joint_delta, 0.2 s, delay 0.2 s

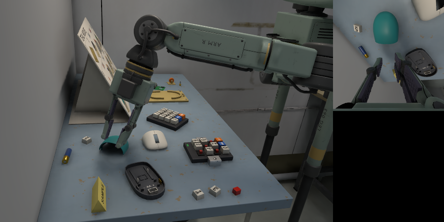R joints -77 104 84 97 91 80 90, 765 274 75, 33 17 -93, -89 39 -24, 30. Torso joints 574. Base. Camera 743 843 396, -15 -90 -41, -99 13 7

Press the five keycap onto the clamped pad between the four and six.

R723486541266414596676500 B500500500
